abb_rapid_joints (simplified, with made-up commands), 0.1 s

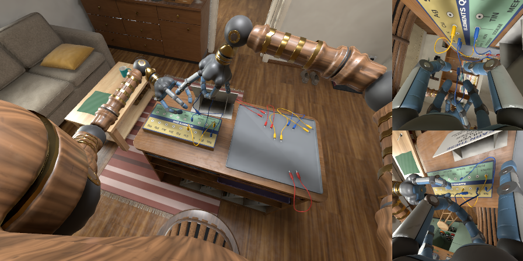R joints 17 88 -86 98 91 -74 -135, 631 164 301, 0 34 -94, -82 -54 -20, 0, tips 0 -8 164, 129 0 171, 0 7 164, -115 0 177. L joints 60 47 -66 80 109 -104 -117, 625 259 183, -27 -87 -41, 60 19 -78, 50, tips 0 35 179, 35 0 179, 0 -35 179, -35 0 179. Torso joints 379. Base. Camera 105 25 811, 52 17 -83, 31 -95 0
T_ROB_R: MoveAbsJ [17.4,87.7,-86.3,98.4,91.5,-74.1,-134.7], v10, fine, tool0;
T_ROB_R: g_MoveTo 0.0;
T_ROB_R: Set_thumb [0.0,-7.6,164.0];
T_ROB_R: Set_index [128.9,0.0,171.2];
T_ROB_R: Set_middle [-0.1,7.5,164.1];
T_ROB_R: Set_ring [-115.4,-0.1,177.4];
T_ROB_L: MoveAbsJ [60.0,46.9,-65.7,79.7,109.4,-104.4,-117.2], v10, fine, tool0;
T_ROB_L: g_MoveTo 50.3;
T_ROB_L: Set_thumb [0.0,35.0,178.6];
T_ROB_L: Set_index [34.5,0.1,178.8];
T_ROB_L: Set_middle [-0.1,-34.8,179.1];
T_ROB_L: Set_ring [-35.1,0.1,178.9];
Set_torso [378.9];
Set_base [0.0,0.0,0.0];

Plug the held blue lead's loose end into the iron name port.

T_ROB_R: g_MoveTo 0.6;
T_ROB_R: Set_thumb [0.0,-0.9,158.8];
T_ROB_R: Set_index [129.1,0.0,171.1];
T_ROB_R: Set_middle [0.1,-2.2,156.8];
T_ROB_R: Set_ring [-115.8,-0.1,177.3];
T_ROB_L: MoveAbsJ [59.9,46.7,-65.7,80.0,109.3,-104.2,-116.9], v20, fine, tool0;
T_ROB_L: g_MoveTo 48.2;
T_ROB_L: Set_thumb [0.0,32.5,178.6];
T_ROB_L: Set_index [32.1,0.1,178.7];
T_ROB_L: Set_middle [-0.2,-31.8,179.1];
T_ROB_L: Set_ring [-32.5,0.1,178.9];
Set_base [0.1,-0.1,0.0];
